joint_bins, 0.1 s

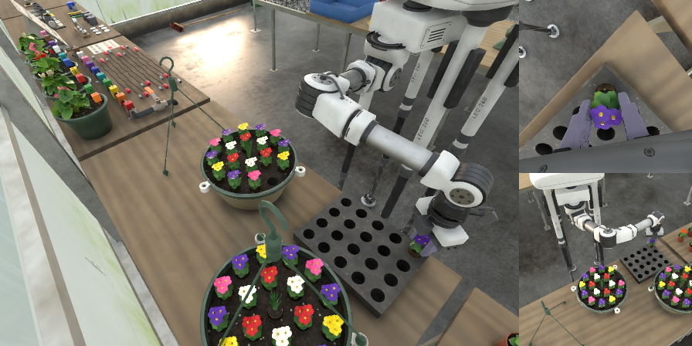R joints -17 103 -95 100 -78 83 -50, 443 472 928, -1 -1 -100, 26 97 -1, 33. Torso joints 633. Base. Camera 910 635 1557, -23 -64 -73, -92 39 -5

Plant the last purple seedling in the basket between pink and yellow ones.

128 130 130 127 130 130 127 76 128 128 128 128
